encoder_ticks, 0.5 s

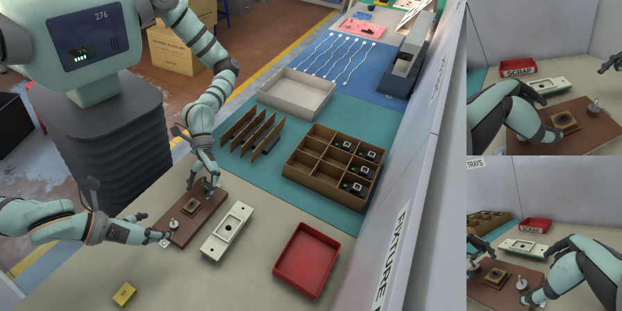R joints 21 44 -21 103 87 -54 45, 483 -158 96, -10 73 -67, 99 13 -1, 46, tips 13 -1 105, 13 79 106, 5 36 62. L joints 36 32 -56 108 24 -59 118, 463 -13 62, 9 -69 -72, -99 -14 0, 29, tips 13 -11 105, 13 -67 105, 5 -36 63. Torso joints 276. Base. Camera 817 -309 657, -45 55 -71, 75 66 3
2282,2549,1809,3220,3038,1438,2559,46,13,-1,105,13,79,106,5,36,62,2461,2417,1412,3279,2327,1375,3389,29,13,-11,105,13,-67,105,5,-36,63,276,0,0,2048

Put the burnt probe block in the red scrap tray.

2282,2550,1810,3221,3038,1437,2560,46,13,-1,105,13,80,106,5,36,62,2464,2357,1386,3202,2269,1408,3397,19,12,-19,104,13,-61,105,5,-36,62,275,0,0,2048
